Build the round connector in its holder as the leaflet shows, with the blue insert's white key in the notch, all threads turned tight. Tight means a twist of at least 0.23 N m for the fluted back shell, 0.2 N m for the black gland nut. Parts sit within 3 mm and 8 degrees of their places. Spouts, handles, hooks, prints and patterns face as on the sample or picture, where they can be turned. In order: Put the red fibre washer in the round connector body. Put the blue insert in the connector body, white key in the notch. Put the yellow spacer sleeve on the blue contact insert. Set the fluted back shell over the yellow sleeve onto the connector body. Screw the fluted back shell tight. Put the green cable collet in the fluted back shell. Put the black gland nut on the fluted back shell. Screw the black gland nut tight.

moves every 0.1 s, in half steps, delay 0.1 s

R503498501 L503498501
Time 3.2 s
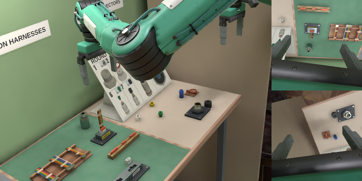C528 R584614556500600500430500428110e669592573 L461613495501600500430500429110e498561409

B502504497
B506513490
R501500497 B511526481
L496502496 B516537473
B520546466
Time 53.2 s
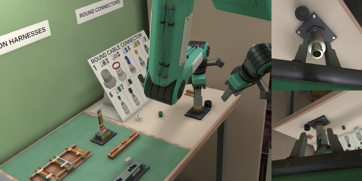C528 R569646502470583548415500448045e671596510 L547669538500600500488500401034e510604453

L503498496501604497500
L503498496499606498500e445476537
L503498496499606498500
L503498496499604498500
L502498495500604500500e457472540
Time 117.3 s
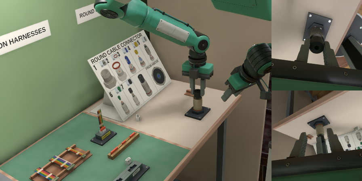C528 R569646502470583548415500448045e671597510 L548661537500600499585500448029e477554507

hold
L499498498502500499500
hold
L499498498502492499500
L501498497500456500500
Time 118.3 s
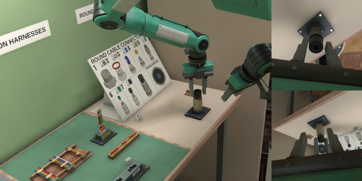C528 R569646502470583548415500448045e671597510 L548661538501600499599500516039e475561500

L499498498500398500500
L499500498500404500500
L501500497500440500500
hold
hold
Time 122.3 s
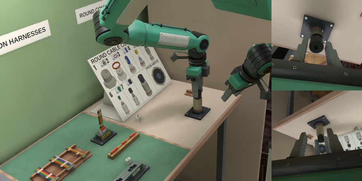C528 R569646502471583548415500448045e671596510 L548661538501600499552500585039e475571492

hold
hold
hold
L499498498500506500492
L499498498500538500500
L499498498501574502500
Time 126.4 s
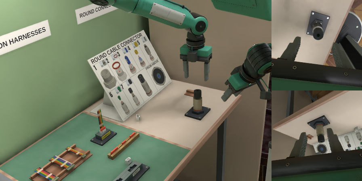C528 R569646502470583548415500448045e671597510 L546644538501600499586499448070e471544509

done
